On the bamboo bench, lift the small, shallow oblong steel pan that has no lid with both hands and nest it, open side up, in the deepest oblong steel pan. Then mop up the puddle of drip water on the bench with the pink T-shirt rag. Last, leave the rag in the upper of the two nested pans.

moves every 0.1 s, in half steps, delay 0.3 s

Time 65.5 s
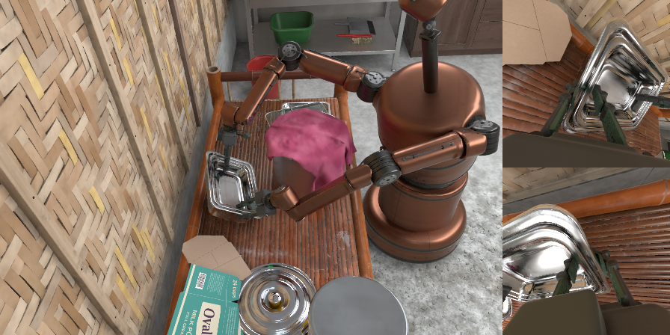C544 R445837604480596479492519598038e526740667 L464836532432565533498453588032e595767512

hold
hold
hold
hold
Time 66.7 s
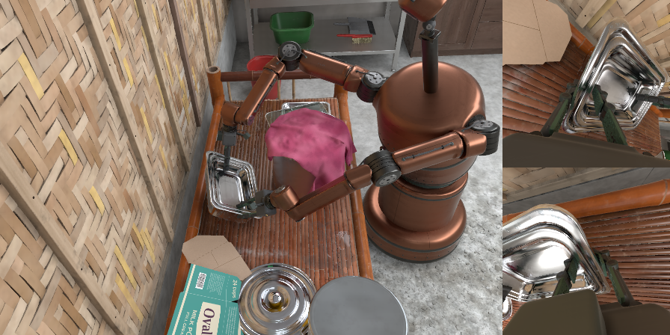C544 R445837604480596479492519598038e526740667 L464836532432565533498453588032e595767512

hold
hold
hold
hold
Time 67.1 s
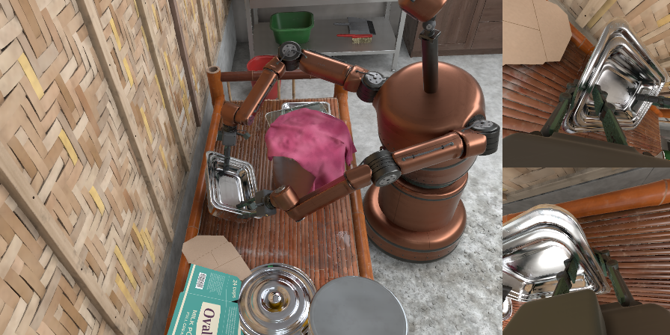C544 R445837604480596479492519598038e526740667 L464836532432565533498453588032e595767512

hold
hold
hold
hold
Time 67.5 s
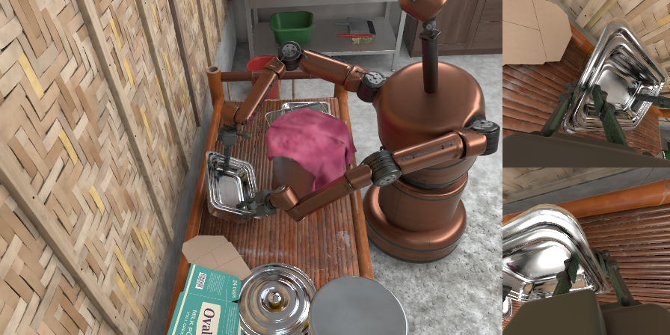C544 R445837604480596479492519598038e526740667 L464836532432565533498453588032e595767512

hold
hold
hold
R504508499506506498500 L502510499498498501504
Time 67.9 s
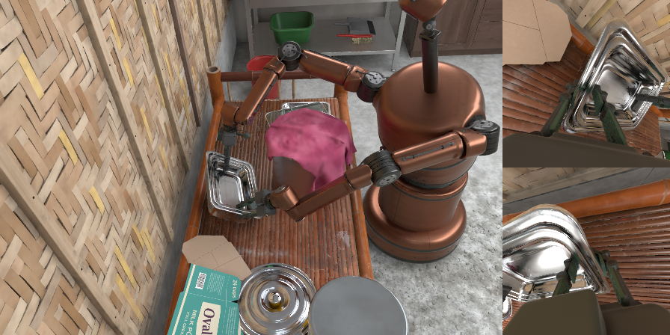C544 R445837604480596479492519598038e526740667 L464836532432565533498453588032e595767512

R506510498506504495500 L509510498500496500500
R511512494508502491500 L520512497501494494500e506468472
R517514492507500487500 L532512495501492492500e507458464
R520516489509500485500 L537514496503490488500e510458464
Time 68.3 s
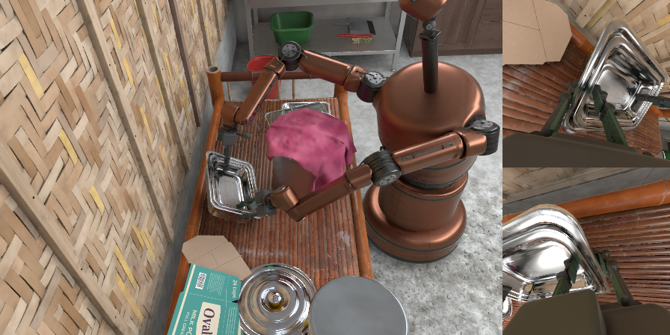C544 R445837604480596479492519598038e526740667 L464836532432565533498453588032e595766512

R521516488510498484500 L539514494503490488500e509462470
R521518488511500481500 L533516494503492485500e505476483
R521520488511502478500 L528518490505494483500e500490497
R521522488511504476500 L521520491505496481500e496512508
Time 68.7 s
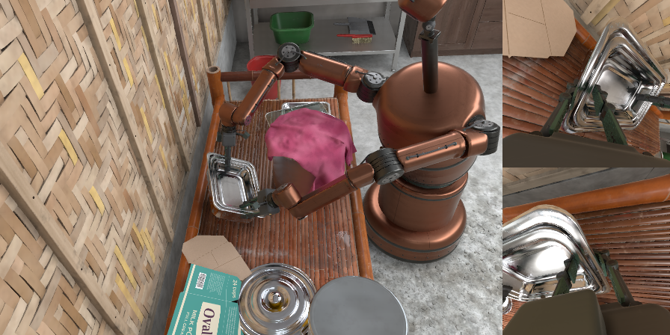C544 R447837603486597479490519598038e525740664 L468837531434569531492453588032e595759508

R518524488511506476500 L518520491505498481500e498538507
R517524489511506478500 L513520490505498483490e500560503
R514520489512506483510 L510520490504498486510e504566502
R511516491510506490500 L507518492502498493500e503552500
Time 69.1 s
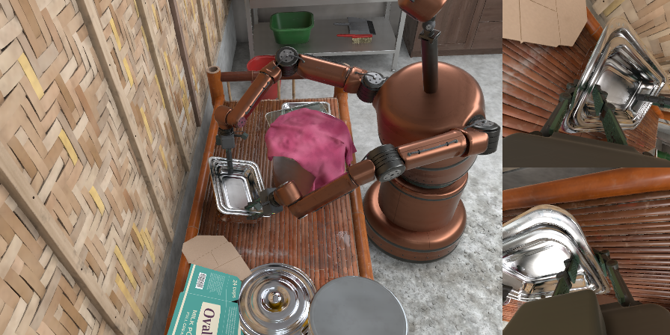C544 R450839601499598481489519598038e522742658 L474838530443576531483452586032e595756508

Le503528498
L501516489
R503504495503502498500
R501508494502500496490 L494518492501502507492
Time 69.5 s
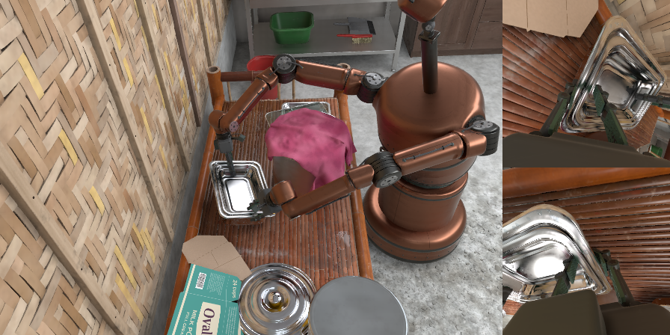C544 R452842600511598485493516598046e519746651 L476838530452582533476452585039e595767511

R495512494502500496494 L488520492500502510496
R488518494502500496500 L481524489498502514500e505530493
R482524497502500496500 L473526491498502520500e507530492
R476532496503502495500 L464530490494502525500e508538494
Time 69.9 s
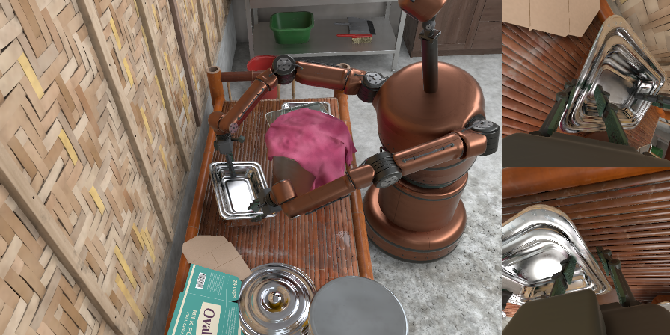C544 R452842600512598486494515599051e518746649 L476838529453582532476453585041e595768511

R473540498506502495500 L458534490495504529500e509546495
R474544500506502495500 L454538491493506533500e509548495
R478548505508504497500 L451540490493508536500
R479548506 L450540491
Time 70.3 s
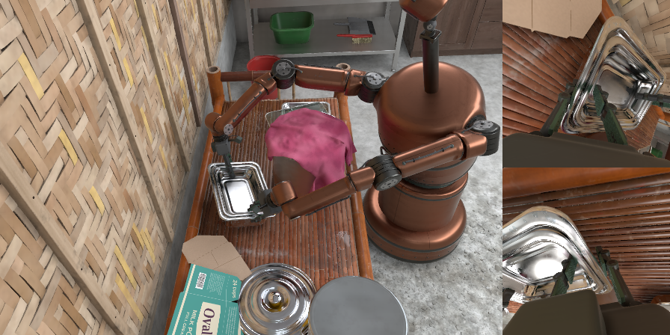C544 R451843598515598485493516598047e516749644 L476839528452582531474453584036e595772511

hold
R486550508512506503507
hold
R486548511515506503500 L458542492
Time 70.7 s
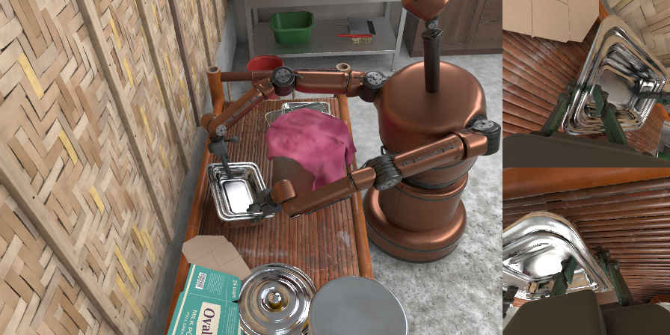C544 R449843597519597483493519598048e515754637 L475839528449581528477455587036e595773513

hold
hold
R489544512 L464540493504502527504e511532481
R490538510514506502509 L468534495503502526506e510516471
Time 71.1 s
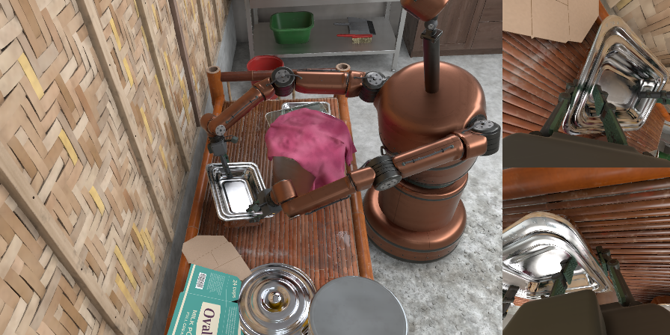C544 R448843597520596482493520598049e515754638 L475839528449581528477456587034e595773512

R493528508 L476526496503502523500e511492456
R498518504512506498510 L488518494502502519508e511468440
R509514505510502497500 L506514498501506514500
R509506498 L512512496500508513515
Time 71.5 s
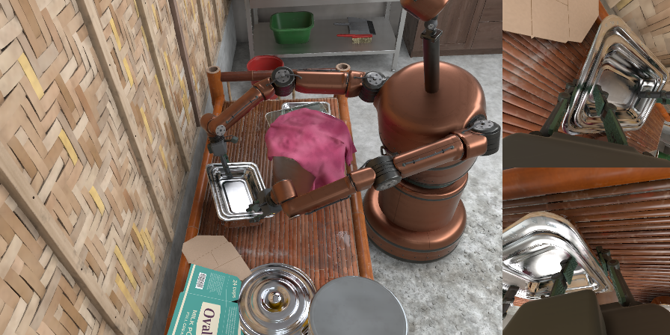C544 R448843597519597482493520598051e515754638 L475839528449581528477456587038e595773513

R507504502 L511512491
R504502505506500498500 L505510491497504515518
R501502502 L500510487
R500500503504500499504 L502510483497502510509
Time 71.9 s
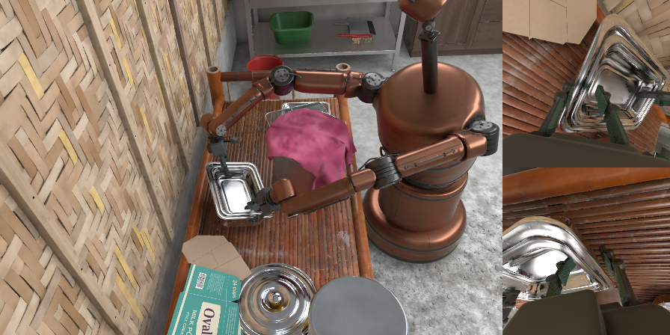C544 R448843596518597483495518598061e515752639 L474838529448581529477454586047e595768509

R497486505 L508498481497502510500
R495470507503502500506 L515482478497502510504
R492448506 L523460477
R490434510 L527442473
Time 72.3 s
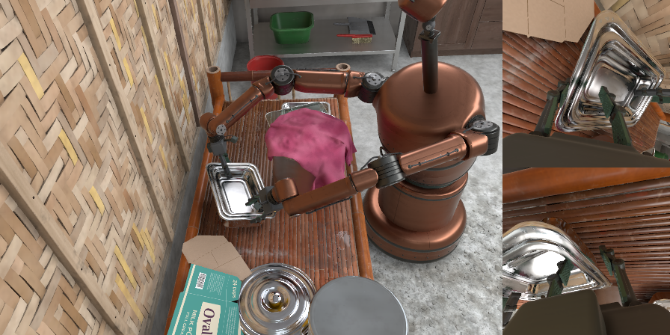C544 R448841597519597484495517598063e515751639 L475837530447580529478454586066e596764505

R490440513 L526442474
R495456509e501482494 L522462483
R497484500 L510486497
R500496500
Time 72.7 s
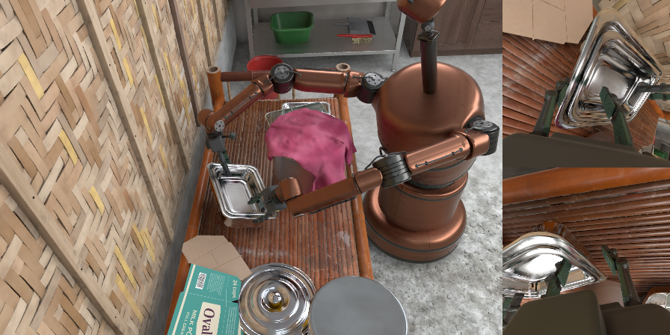C544 R447834598519597485495516599070e516749639 L478831527445578529480454586070e599754497

R502500499
hold
L503500500
hold
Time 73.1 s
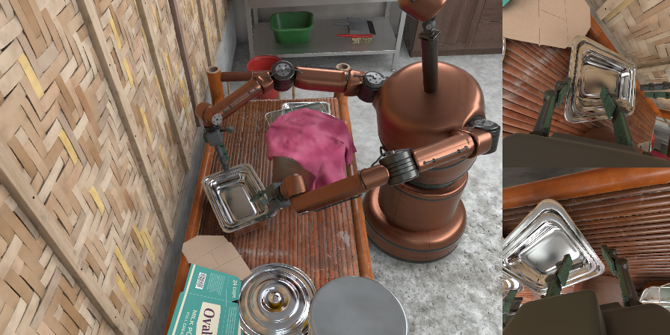C544 R446829599519597485496516599070e516746639 L481826525444578529481454587070e601748494

hold
hold
hold
L500502500
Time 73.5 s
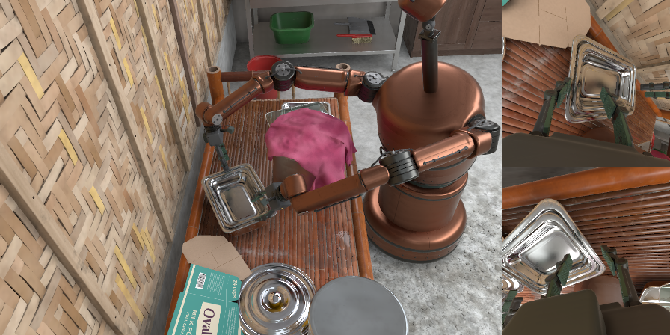C544 R446829599519597485496516599070e516746639 L481826525444578529481454587070e601748494

R502500499 L500504500
hold
hold
hold
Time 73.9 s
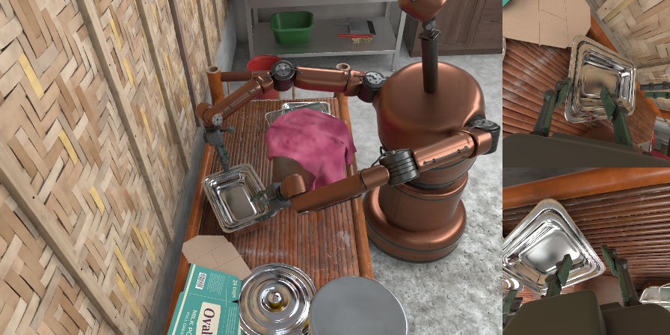C544 R446829599519597485496516599070e516746639 L481826525444578529481454587070e601748494

R500500500 L502508499498496504500
L504518499496488508500
L504536499494478512500
L504546499491472515500
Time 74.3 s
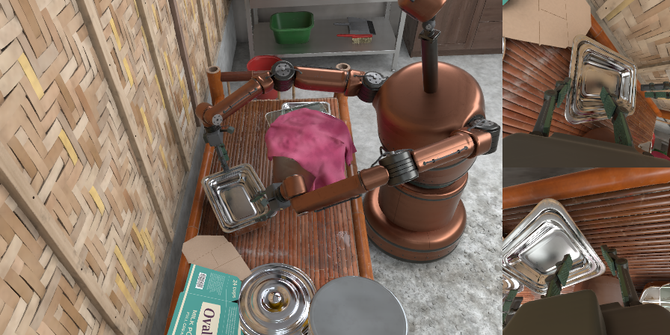C544 R446829599519597485496516599070e516746639 L481827525444578529481454587070e601748494

L498554501491472515500
L489548506493476513500
L480536513495486509500
L471522518
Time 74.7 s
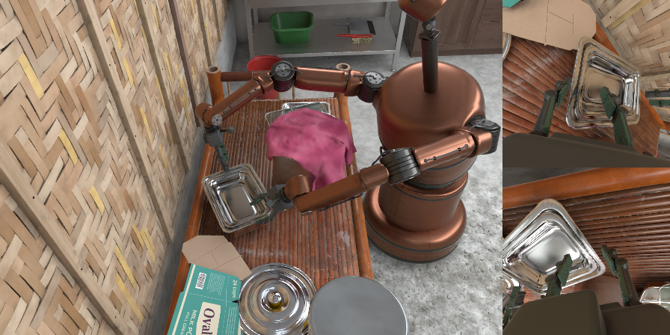C544 R446829599519597485496516599070e516746638 L481833524436574519474455585070e601746494

L464508516498502501500
L462502513500508500500
L458498508500510500500
L457496506500512500500
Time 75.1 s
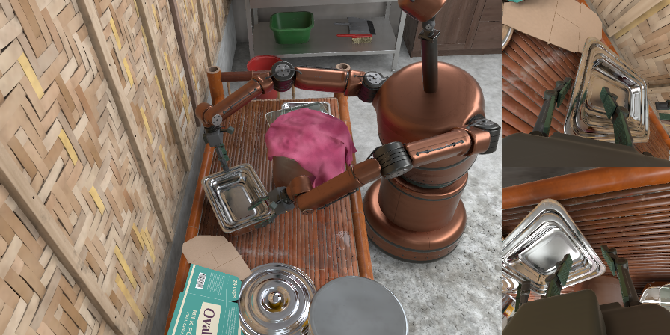C544 R446829599519597485496516599070e516746638 L478840527430570510468456584070e598748502

L458494505498512501500
R503498500 L467492501500510503500
L485492491500508503500
L500492484
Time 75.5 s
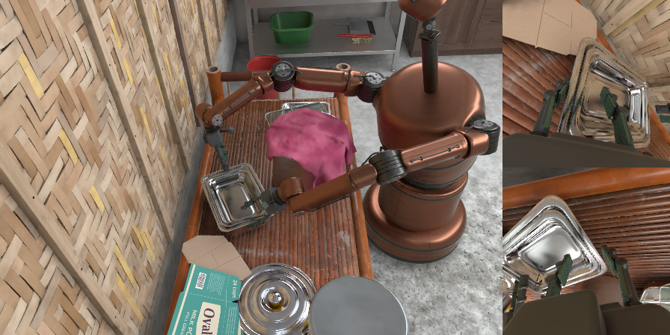C544 R446829599519597486496516599070e516746638 L470841528431571513472457586070e596759505

L508494484
L508498491
R500500500 L503498495
hold
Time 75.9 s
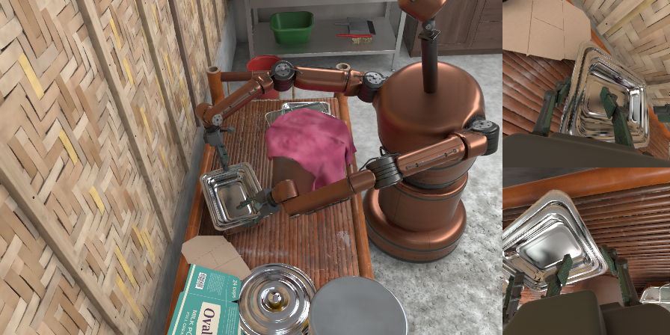C544 R446829599519597485496516599070e516746639 L466839527431571517477457587070e596767507

L502498499
hold
hold
hold
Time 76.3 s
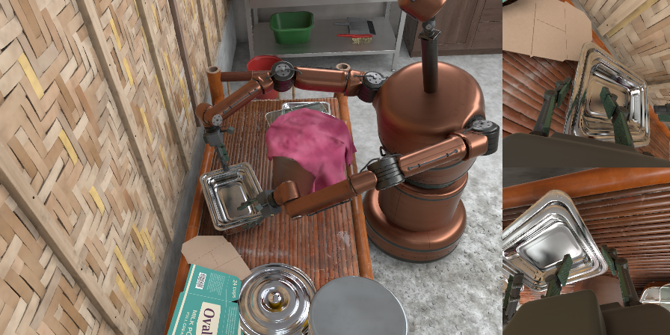C544 R446829599519597485496516599070e516747638 L467839526431570517477457587070e596766506

hold
hold
L501496502
hold
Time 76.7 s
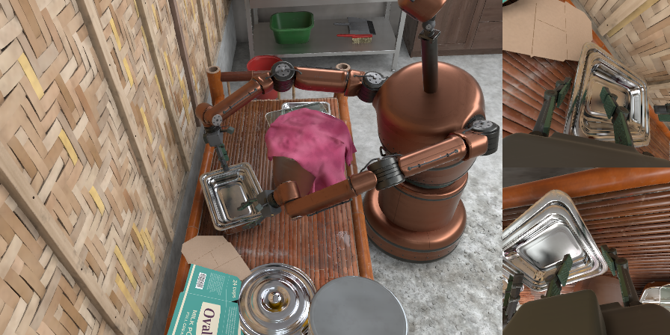C544 R446829599519597485496516599070e516747638 L467839526431570517477457587070e596766506

hold
hold
R502488499500498500500 L506490498
R500474500500496500500 L510480497
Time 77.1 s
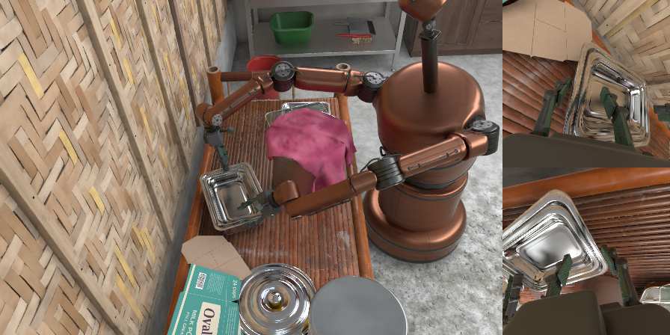C544 R446829599519597485496516599070e516747638 L467839526431570517477457587070e596766506

R500450500498494501500 L519460495
R501430502500492503500 L526444494
R504414499501488502500 L532426492
R510404497501484502500 L536416487
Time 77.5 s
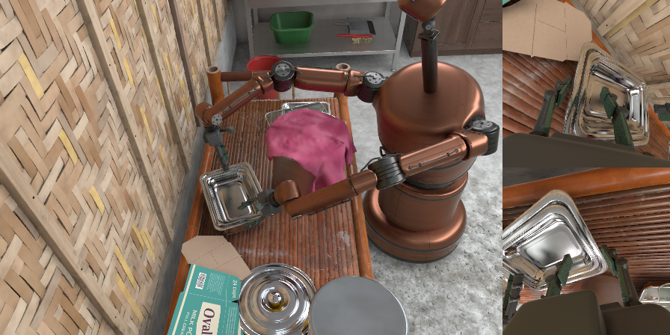C544 R445828599519597486495516599070e516746638 L468838526431570517477457587070e597763504

R525406493501478502500e513452513 L537408479
R541410490500472503500 L535402470
R559414484501464504500 L533394464
R568416479501460504500 L532390457
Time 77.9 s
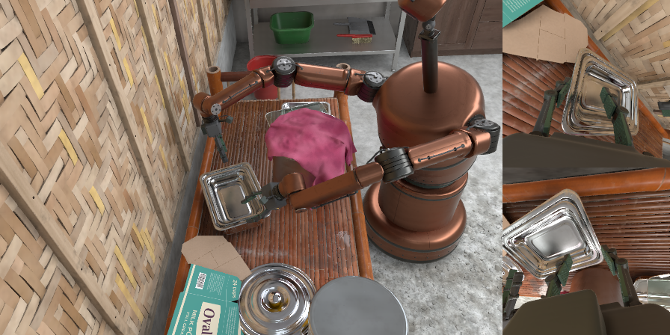C544 R446813599519597487488515598070e517741639 L473826524431570517477457587070e600747498

R575418479501456504500 L537394453500502497500
R575420479501456504500 L544406447498504494500
R575422479501456504500 L557422440495508491500
R577424477500458503500 L566436432494510489500
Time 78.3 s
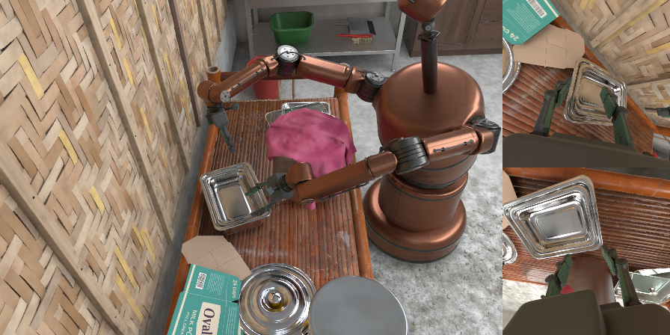C544 R455797596518598491467514593070e521732647 L479807518431570517477457587070e606731491

R583434475500458503500e519472523 L577450423494512487500
R588444473500456503500e517474522 L583458421492512483500
R597458471501456504500e516482523 L587464420491512482500
R602470470501456504500 L587464420491512482500
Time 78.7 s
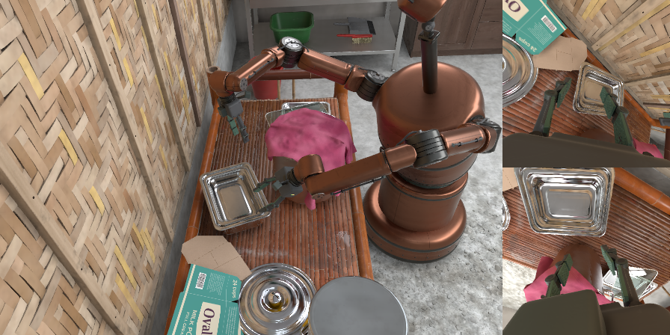C544 R469782592516599497441512580070e525727654 L489791507435574518479460589070e616719483

R604480471501458504500 L588466417492514481500
R606482466500458503500 L588466417492514481500
R609482467500458503500 L588464417491514482500e553492463
R609482467500456503500 L588464417491514482500e549492469
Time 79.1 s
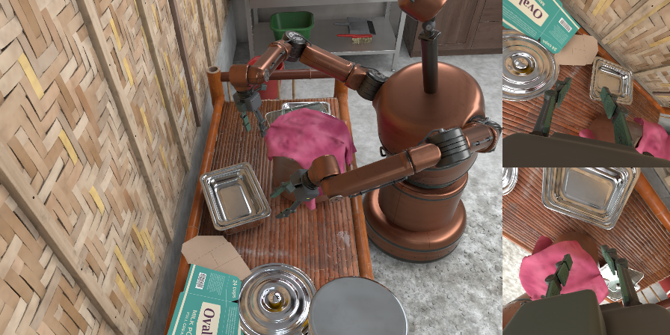C544 R486774587512599501421509560070e528723659 L504784492444581518482467593070e627712475

R609484467501456502500 L586466416491514482500e549494471
R608484465501456502500 L588464417491512482500e544498472
R606488466500458503500 L587464420491512482500e537500476
R605496468500458503500 L588466417491512482500e532496482
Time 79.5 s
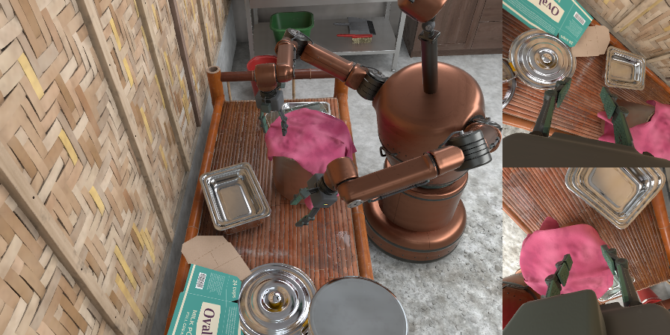C544 R506770581508600505407505536070e529721661 L520777476455587518487474596070e638710469

R600506471500460503500 L586466416491514482500
R594514476501462502500 L588464417491514482500e526502484
R579526480500468503500 L588464417491514482500
R562538484501474502500 L584466420491512482500
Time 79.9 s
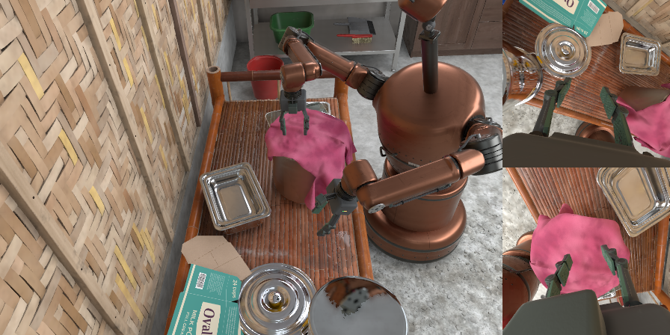C544 R526768574503600507400502509070e530718658 L537771461466593516493480598070e646709464

R538546490500484500500e497496487 L577468426492510483500
R520546497e498500494 L564472439493510485500
R507538499499498498500e497506502 L545482457494508489500
R503528500 L526490474
